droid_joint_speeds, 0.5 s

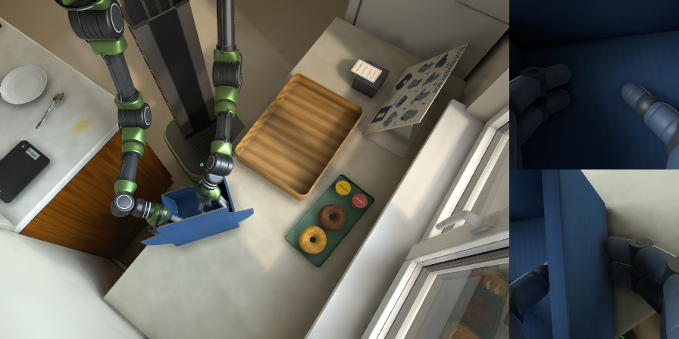R joints 35 13 81 60 -87 64, 591 -404 823, 51 8 -86, -27 -93 -25, 25, tips 0 -25 144, 12 16 144, -12 17 144. L joints -38 32 52 38 -48 68, 632 -240 823, 62 -21 -76, -45 -89 -11, 42, tips 0 32 146, 12 -28 147, -12 -28 146. Torso joints 630. Base. Camera 999 -258 2120, -32 18 -93, 56 83 -3

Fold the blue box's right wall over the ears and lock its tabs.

[0.00, 0.00, 0.00, 0.00, 0.00, 0.00, 0.94, 0.000, 0.010, -0.004, 0.000, -0.004, 0.000, 0.000, -0.006, 0.000, 0.00, 0.00, 0.00, 0.00, 0.00, 0.00, 0.64, 0.000, -0.007, -0.001, 0.000, 0.000, 0.000, 0.000, 0.000, 0.000, 0.000, 0.000, 0.000, 0.000]
